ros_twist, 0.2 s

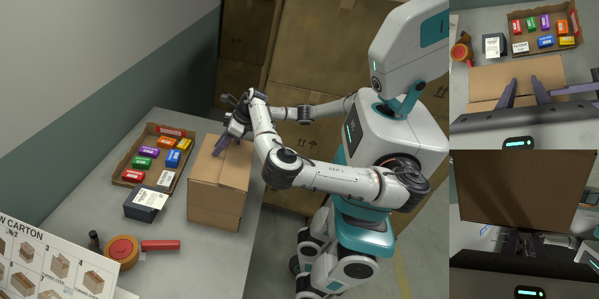R 521 -56 259, -5 100 3, -100 -5 0, 26. L 572 14 251, 41 2 -91, 5 -100 0, 40. Base. Camera 420 826 911, 12 -77 -62, -97 -23 10

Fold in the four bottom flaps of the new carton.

right_twist: {linear: {x: 0.056, y: -0.131, z: 0.003}, angular: {x: 0.00, y: 0.00, z: 0.00}}
right_gripper: {position: 0.026}
left_twist: {linear: {x: 0.000, y: 0.000, z: 0.000}, angular: {x: 0.00, y: 0.00, z: 0.00}}
left_gripper: {position: 0.040}
cmd_vel: {linear: {x: 0.000, y: 0.000}, angular: {z: 0.00}}
